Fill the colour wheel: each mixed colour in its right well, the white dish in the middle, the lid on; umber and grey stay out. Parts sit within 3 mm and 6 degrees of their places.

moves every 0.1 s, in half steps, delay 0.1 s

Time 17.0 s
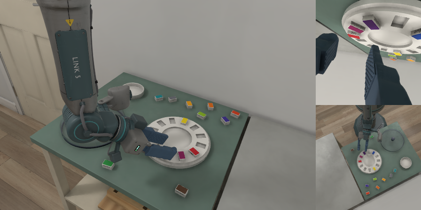C537 R507620366570559541449500586043e460487338

R413502486500462500500
R414504485500462500500
R414506485502460501500
R415506486501460503500
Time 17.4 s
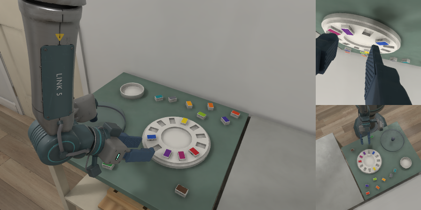C537 R489621364556559558428501569043e465489329

R418510485500462500500
R422514486500462500500
R433520488500464500500
R446522490500468500500
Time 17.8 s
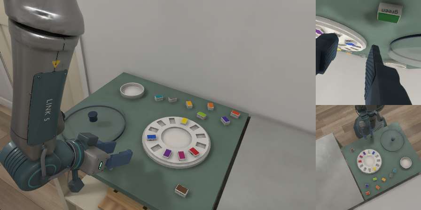C537 R473624361538560571412500547043e470494319

R463524494499474502500
R479522495499482502500
R491512496500490500500
hold
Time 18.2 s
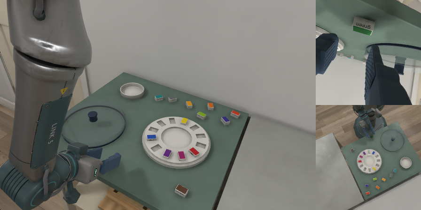C537 R466629360526560576405500532043e474498314

R497498498
hold
R499502502
R504516508
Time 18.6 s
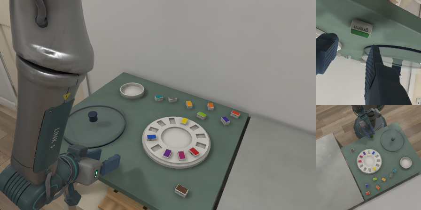C537 R466629360525560576405501531043e474499314

R509530516500502500500
R508528513
R504516508500502500481
R503504499
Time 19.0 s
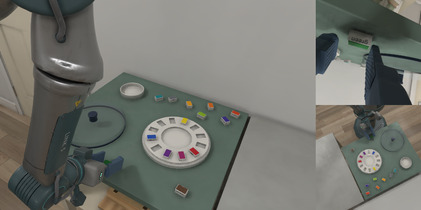C537 R468635363526560576405500532043e476504318

hold
R499498497
hold
hold
R498496499500500500493
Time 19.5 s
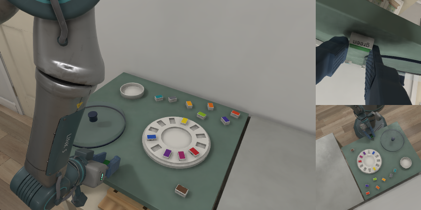C537 R469635363526560576405500532029e476505318

hold
R498498499500500500504
hold
hold
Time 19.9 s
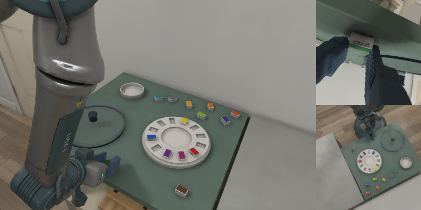C537 R469635363526560576405500532029e476505318

hold
R497484498
R499472502
R515458517500510500500
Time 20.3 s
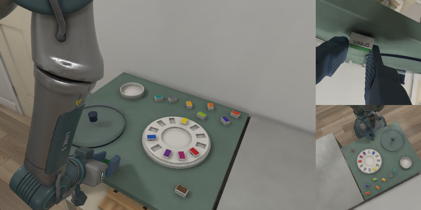C537 R469632363526560576405500533029e474502318

R533452537502520501500
R549458555501524498500
R560468565501526498500
R565478571501526498500
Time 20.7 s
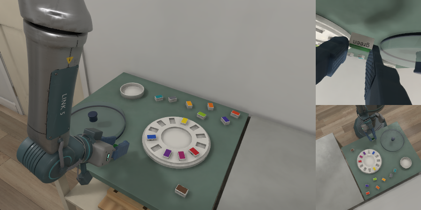C537 R479625374538560570412500547029e465492332

R569482573501526498500
R569486573501524498500
R569486573501524498500
R569490573501526498500
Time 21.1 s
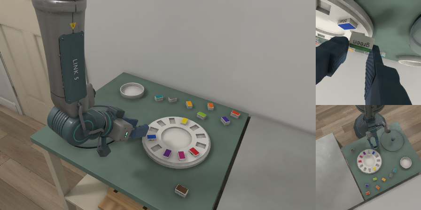C537 R493622390550560563422499562029e456489345

R567494572501526498500
R560502565498526499500
R552510555498524499500
R537520538501520498500
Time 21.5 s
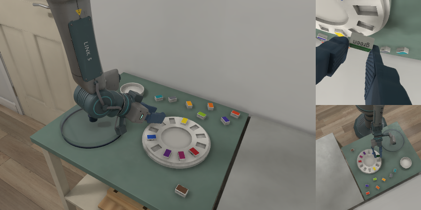C537 R507623404561560553435500576029e451492356

R523524520501514498500
R510516507
hold
R498498496500502500500
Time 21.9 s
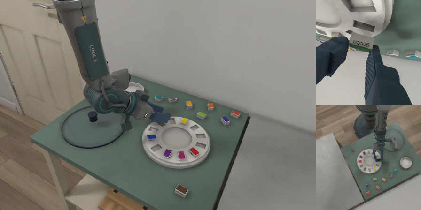C537 R510627407564559549439500580029e451496360

hold
hold
R498506499
R499516497
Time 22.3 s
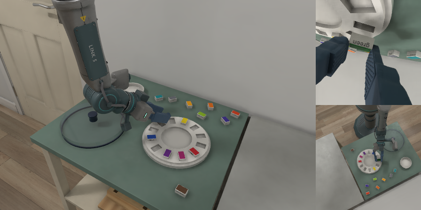C537 R510627407565559548440500580029e451497360

R501516498
R500510500
R497508498497500501500
R497506498
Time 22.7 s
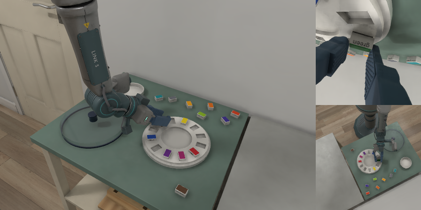C537 R510631407564560548440500580029e452499361

R498502499
hold
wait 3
R498498499500500500510
R498498499500500500507
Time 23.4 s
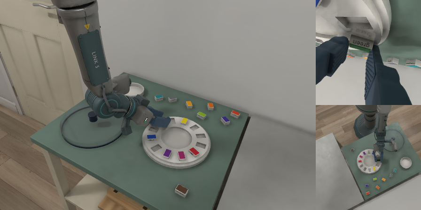C537 R510632407564560547440501580029e452500361

hold
R497496498
R497492498
R497476501
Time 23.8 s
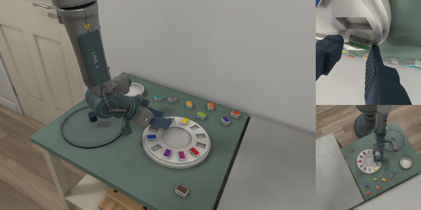C537 R510631407564560547440501580036e452500361

R497462501
R496460499
R498470499
R498484499
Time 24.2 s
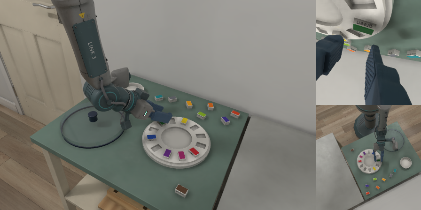C537 R510625407564560547440501580036e450494360

hold
hold
hold
B504498500
B515494500
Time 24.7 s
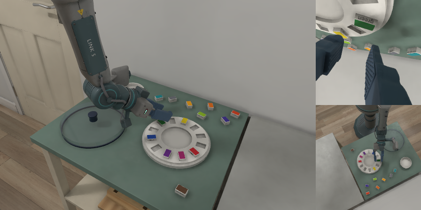C537 R510624407564560547440501580036e450493360

B528489500
B534487500
B529488500
B515494500
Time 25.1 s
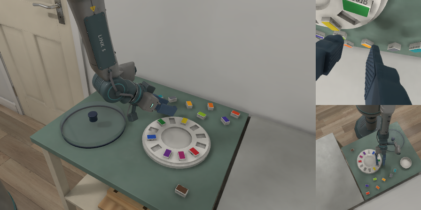C537 R516625419564560547440501580036e456494371

R494490491503500499500
hold
hold
hold
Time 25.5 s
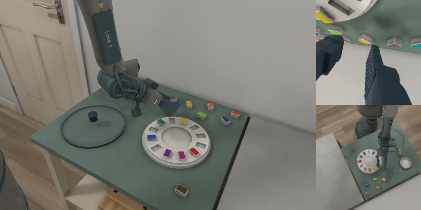C537 R517624419564560548440500580036e457493372

hold
hold
hold
R504486501500492500496
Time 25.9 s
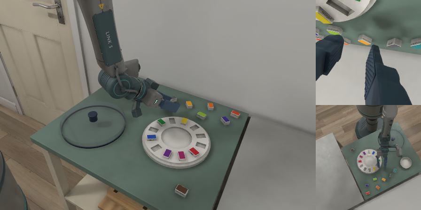C537 R517624420564560548440500580036e457493372

R514478505501480498500
R531476511501472498500
R545484516501466498500
R554490520503464499500
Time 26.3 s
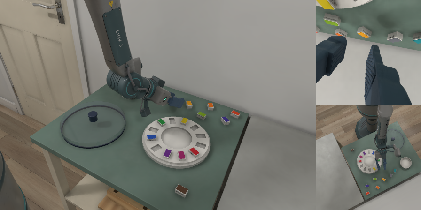C537 R523621423555559559426501568032e462493365

R555496518503462499500
R557498519501462498500
R560500519501464498500
R561504520503464499500
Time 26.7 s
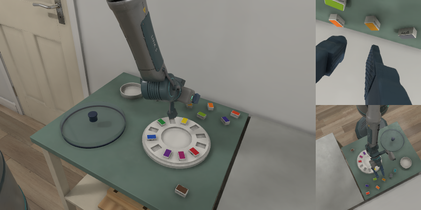C537 R536621427537558573411501545032e471500357

R560506519503462499500
R558508518501464498500
R555510516501464498500
R546516514503466499500
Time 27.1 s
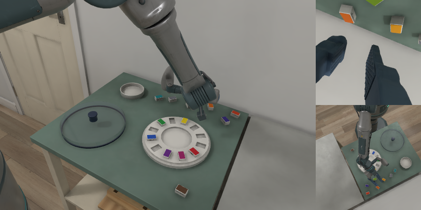C537 R549623432516557581402500520032e480516353

R536520510502470501500
R522520507501478498500
R509516501501486498500
R501508498501492498500
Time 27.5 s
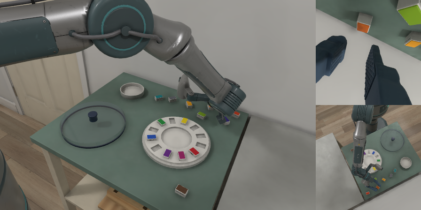C537 R555628434502556583400500502032e484533351

hold
hold
hold
hold
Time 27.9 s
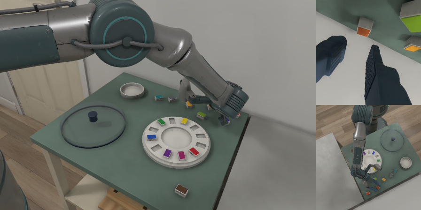C537 R555629433501556583400500501032e484534351

hold
R496494499
hold
hold
hold
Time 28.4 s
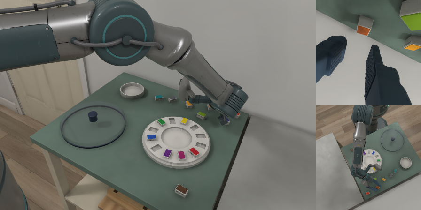C537 R555628434501556583400500501032e484534351

R502518508500502500500
R504536515
R503534514
R504514505502500501481
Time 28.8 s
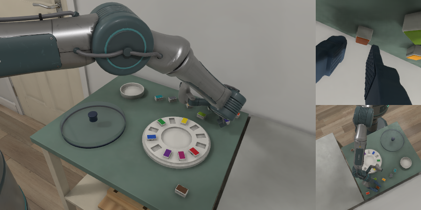C537 R556635436501556583400500501032e484541352

R503502499
R499500497500502500500
hold
R498494499
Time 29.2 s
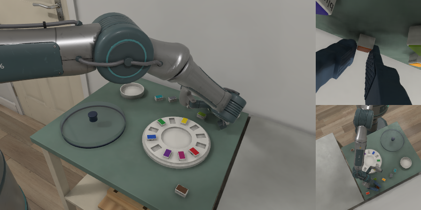C537 R557635436501556583400500502018e484543352

hold
R497496498500500500493
R497496498500500500504
hold
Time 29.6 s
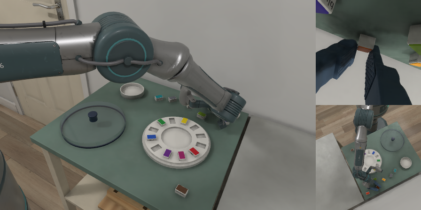C537 R557635436501556583400500502018e484543352

hold
R497484498
R497472498501502498500
R496466492501512498500
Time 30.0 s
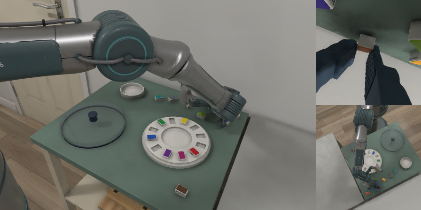C537 R557633436502556583400500503018e484540352

R494468484500524500500
R492470473499532502500
R490474464500536500500
R488480458500538500500
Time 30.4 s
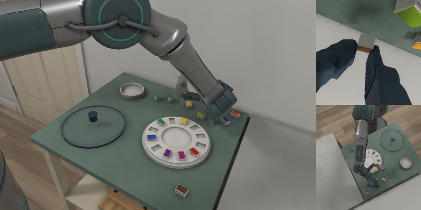C537 R556627431520555581403500524018e482522352

R486484454500538500500
R487486452502538501500
R488488450502538501500
R486488449500538500500
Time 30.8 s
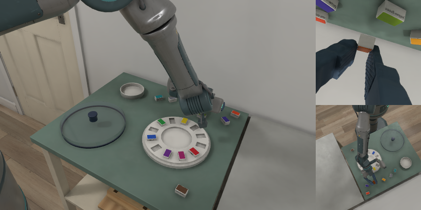C537 R553625421542555572414499551018e478509352

R484488448500538500500
R486490447500538500500
R487492448500538500500
R488492450500538500500
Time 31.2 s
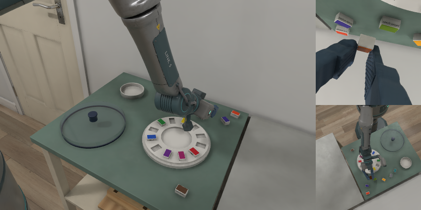C537 R550623410560555558431499572018e474502354

R486492449500540500500
R487494448501540498500
R488496450501540498500
R488500453500540500500
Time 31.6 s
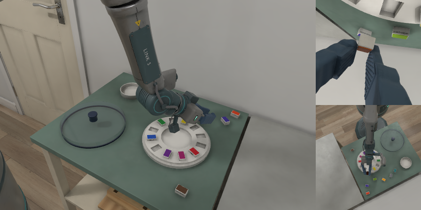C537 R548623399574555539454499589018e470498357

R489502456500538500500
R492504463501536498500
R493508471501532498500
R495510482501526498500
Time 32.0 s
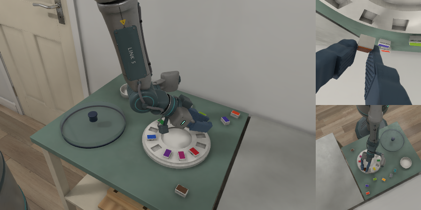C537 R546625391581556519478499598018e467498362

R497512491501520498500
hold
hold
R498496499500500500500
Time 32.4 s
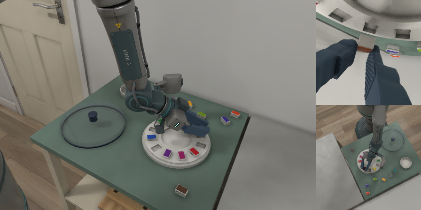C537 R545627390583555512487499599018e467500365

R498496499
hold
R498498499
R499508502
R498516503499498502500
R498516503
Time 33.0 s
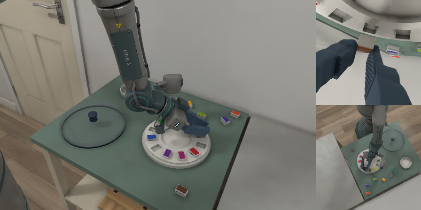C537 R546628390582556511487499599018e467502366

R497510501
R497506498
R497506498
hold
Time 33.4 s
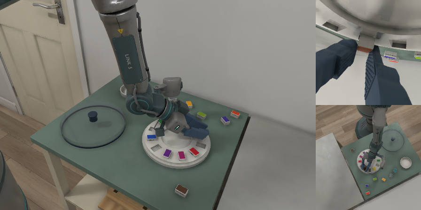C537 R545631391582556512486499599018e468504366

hold
hold
R498496499500500500510
R498496499500500500506
hold
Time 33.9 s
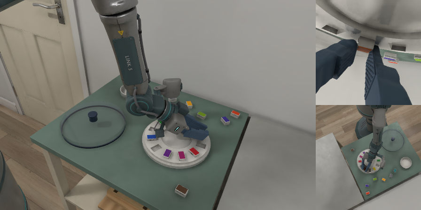C537 R545631391582556512486499599018e468504366

hold
R498494499
R498478499
R502460504
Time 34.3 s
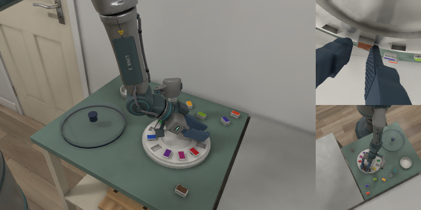C537 R545631391582556512486499599024e467503366

R517454524500494500500
R541462547499488502519
R560478568499484502500
R570494579499484502500
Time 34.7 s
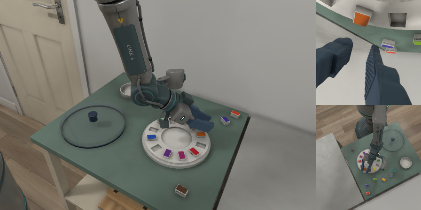C537 R552623398581557516481500598028e467501365

R566506577499484502500
R559512567501484503500
R541518547501486503500
R524522529500490500500
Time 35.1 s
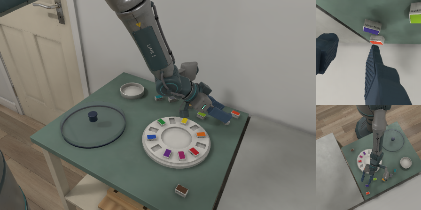C537 R566625414577558524470500595043e470510367

R509516511
hold
hold
hold
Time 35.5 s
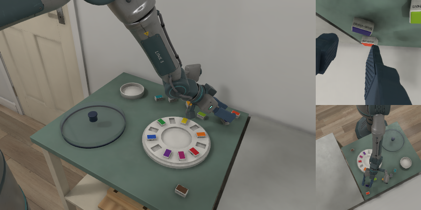C537 R568629416577558526467500594043e471513367

R507518500
R513536502
R512534501
R506514499500500500481
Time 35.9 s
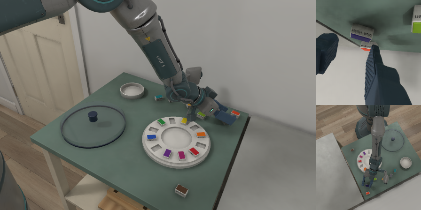C537 R570634417577559526467500594043e473520368

R501500496
hold
hold
hold
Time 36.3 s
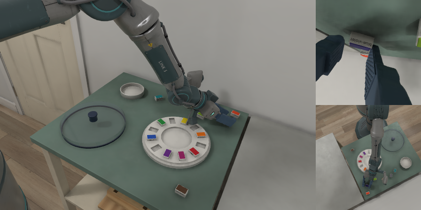C537 R571635416577559526467500594029e473520368

hold
R498496499502500501493
R498496499502500501504
hold
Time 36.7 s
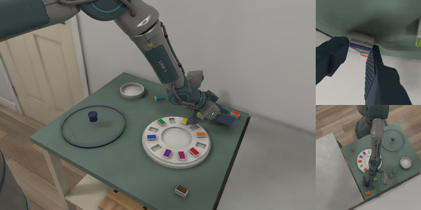C537 R571635416576559527467500594028e473520367

hold
R497486498
R495472497501502498500
R488462489501512498500
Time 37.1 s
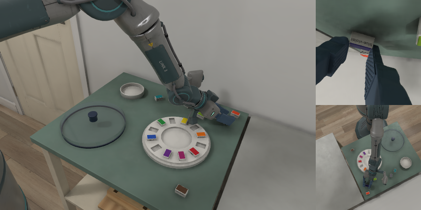C537 R571634416576559527467499595029e473518367

R476460481500524500500
R458462469498532499500
R445468460498538499500
R436476449500540500500
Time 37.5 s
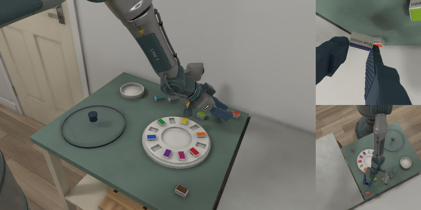C537 R564626412580558513484499599029e467509371

R431480445500540500500
R426484445498538499500
R425486444497540501500
R423490443499540502500
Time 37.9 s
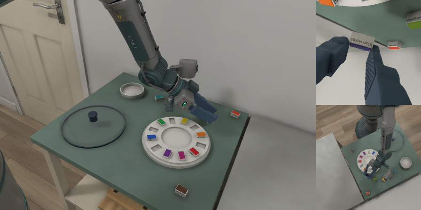C537 R550623401581558491512499599029e460502375

R422490444500540500500
R420492443498540499500
R422492444498540499500
R423494443500540500500
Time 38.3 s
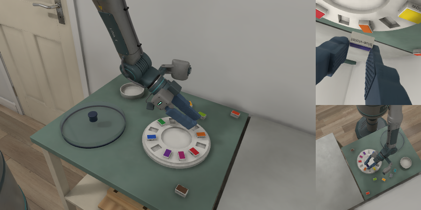C537 R534621390575558469539499592029e454498379

R425498444500538500500
R427502448499538502500
R431504453497540501500
R442510458498538499500
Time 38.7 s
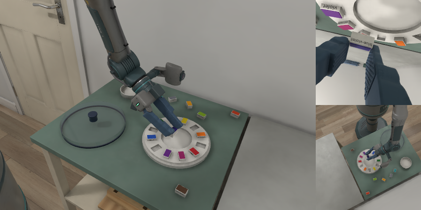C537 R519621379564558450562499578029e450497381

R453516466500532500500
R469520479499524502500
R482518488500518500500
R492512494500510500500
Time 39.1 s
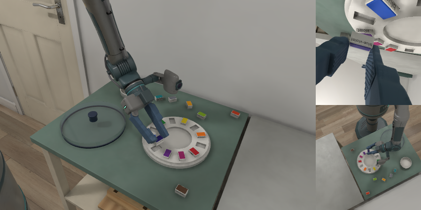C537 R511625373552558437577499563029e451502383

hold
hold
hold
hold
